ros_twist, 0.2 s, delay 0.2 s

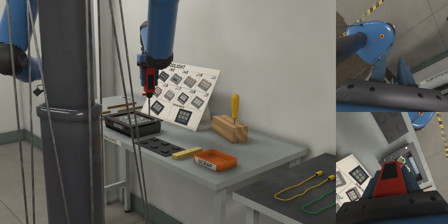R 514 28 232, -1 0 -100, -65 76 1, 46. L 171 230 116, 0 0 -100, 97 25 0, 28. Base. Camera -1061 -647 557, 91 34 -26, 35 -94 0

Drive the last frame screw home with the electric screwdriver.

right_twist: {linear: {x: 0.027, y: -0.015, z: -0.015}, angular: {x: 0.00, y: 0.00, z: 0.00}}
right_gripper: {position: 0.036}
left_twist: {linear: {x: 0.000, y: 0.000, z: 0.000}, angular: {x: 0.00, y: 0.00, z: 0.00}}
left_gripper: {position: 0.028}
cmd_vel: {linear: {x: 0.000, y: 0.000}, angular: {z: 0.00}}
